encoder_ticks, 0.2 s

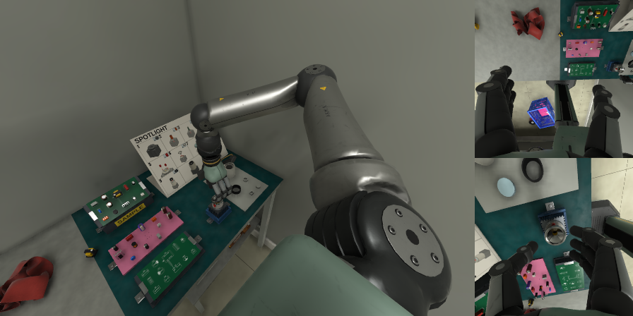R joints 112 52 -120 111 -75 10 -31, 479 -300 143, -4 0 -100, -100 4 4, 53, tips 0 -36 145, 23 34 147, 0 35 146, -23 33 146. L joints 150 5 -146 69 -83 70 -144, 564 175 503, 0 0 -100, 0 -100 0, 126, tips 0 76 145, 23 -74 147, 0 -74 147, -23 -74 147. Torso joints 743. Base. Head -44 41. Camera 116 -60 678, 54 -53 -65, -69 -72 0
3320,2640,679,3313,1199,2157,1695,53,0,-36,145,23,34,147,0,35,146,-23,33,146,3755,2103,390,2835,1102,2842,410,126,0,76,145,23,-74,147,0,-74,147,-23,-74,147,743,0,0,2048,1547,2511

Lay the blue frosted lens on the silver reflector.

3325,2637,653,3239,1210,2172,1703,52,0,-36,145,23,34,147,0,34,146,-23,34,146,3752,2103,392,2835,1103,2840,413,126,0,76,145,23,-74,147,0,-74,147,-23,-74,147,744,0,0,2048,1548,2511
